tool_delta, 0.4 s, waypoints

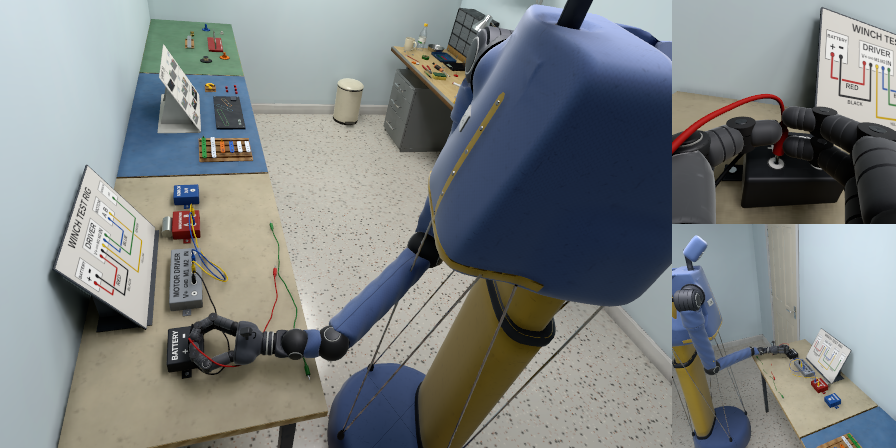R -242 939 604, -100 2 -5, -5 -16 99, 0, tips 0 -14 159, 15 8 161, -15 10 161. Base. Camera 1017, 9 64 76, 99 -13 0

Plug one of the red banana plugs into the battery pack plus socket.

R495499501500500500500t500514491i500488492m500488493 B500500500
